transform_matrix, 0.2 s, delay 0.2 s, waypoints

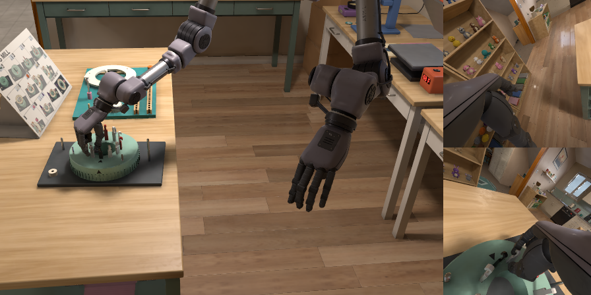R 592 -340 88, 7 4 -100, 97 -24 6, 6, tips 16 32 124, 22 61 126, 5 44 66, -12 42 58, -28 39 53. L 592 424 327, 0 0 -100, -100 0 0, 96, tips 15 12 123, 26 -105 124, 5 -106 125, -16 -106 122, -40 -102 103. Base. Camera 1349 761 947, -67 -51 -55, -62 78 3
right matrix: 0.237 0.969 0.073 0.592 0.970 -0.240 0.040 -0.340 0.056 0.061 -0.997 0.088; gripper: 0.006; thumb: 0.016 0.032 0.124; index: 0.022 0.061 0.126; middle: 0.005 0.044 0.066; ring: -0.012 0.042 0.058; little: -0.028 0.039 0.053
left matrix: 0.000 -1.000 0.000 0.592 -1.000 0.000 0.000 0.424 0.000 0.000 -1.000 0.327; gripper: 0.096; thumb: 0.015 0.012 0.123; index: 0.026 -0.105 0.124; middle: 0.005 -0.106 0.125; ring: -0.016 -0.106 0.122; little: -0.040 -0.102 0.103
base: 0.000 0.000 0.000

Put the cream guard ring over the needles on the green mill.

right matrix: 0.232 0.970 0.077 0.592 0.971 -0.235 0.033 -0.340 0.050 0.067 -0.997 0.107; gripper: 0.008; thumb: 0.015 0.030 0.124; index: 0.022 0.063 0.126; middle: 0.005 0.043 0.073; ring: -0.012 0.040 0.066; little: -0.027 0.038 0.058
